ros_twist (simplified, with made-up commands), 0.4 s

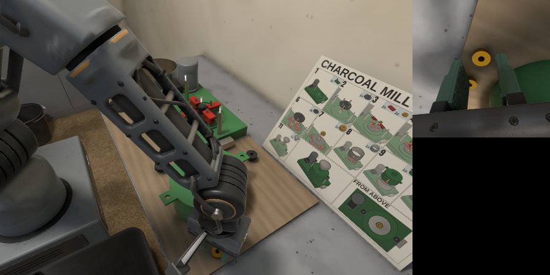R 363 -261 58, 0 0 -100, -52 85 0, 35. Base. Camera 243 -420 521, 37 64 -67, 87 -50 1

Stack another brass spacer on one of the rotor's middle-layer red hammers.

twist: {linear: {x: 0.002, y: -0.001, z: -0.038}, angular: {x: 0.00, y: 0.00, z: 0.00}}
gripper: {position: 0.035}
cmd_vel: {linear: {x: 0.000, y: 0.000}, angular: {z: 0.000}}
